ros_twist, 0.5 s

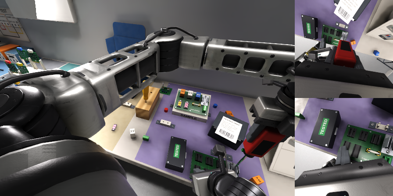R 352 90 851, 30 48 -82, 85 -53 0, 0. L 458 12 1030, 0 0 -100, 52 -85 0, 42. Base. Head 48 40. Camera 96 63 1345, 51 57 -64, 75 -67 0

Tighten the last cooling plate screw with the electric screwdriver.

right_twist: {linear: {x: 0.000, y: 0.000, z: 0.000}, angular: {x: 0.00, y: 0.00, z: 0.00}}
right_gripper: {position: 0.000}
left_twist: {linear: {x: 0.031, y: 0.016, z: 0.000}, angular: {x: 0.00, y: 0.00, z: -0.09}}
left_gripper: {position: 0.032}
cmd_vel: {linear: {x: 0.000, y: 0.000}, angular: {z: 0.000}}
head: {pan: 0.00, tilt: 0.00}
